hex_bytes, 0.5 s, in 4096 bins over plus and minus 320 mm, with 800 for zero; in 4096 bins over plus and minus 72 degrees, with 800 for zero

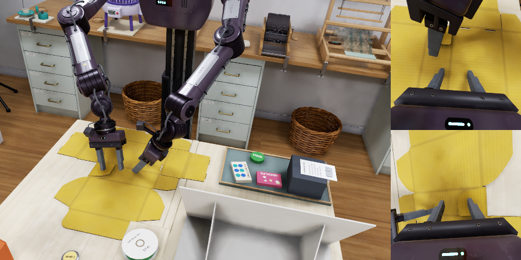R -221 774 860, 16 92 -35, -95 24 18, 56. L -135 786 896, -55 83 11, 20 0 98, 56. Base. Camera 804, 4 57 82, 100 -8 0

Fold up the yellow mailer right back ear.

8448457317F48027FC7E27FE8007FF8008008007CE800800800
